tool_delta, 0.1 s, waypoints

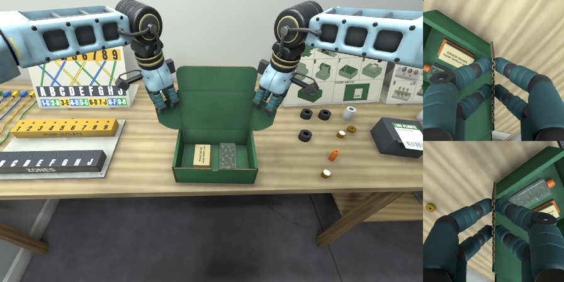R 151 364 445, -6 99 11, -62 5 -78, 0, tips 19 -6 131, 19 8 130, -19 7 131, -19 -6 131. L -128 363 453, 5 99 11, -55 -6 84, 0, tips 19 6 131, 19 -8 130, -19 -8 131, -19 6 130. Base. Head 0 48. Camera 558, 0 75 66, 100 0 0

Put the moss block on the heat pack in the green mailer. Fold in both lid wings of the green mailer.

R501512501502498524500t500513494i500483491m500480490r500519490 L500490500500498477500t500488494i500518491m500519490r500483490 B499500500 E500499
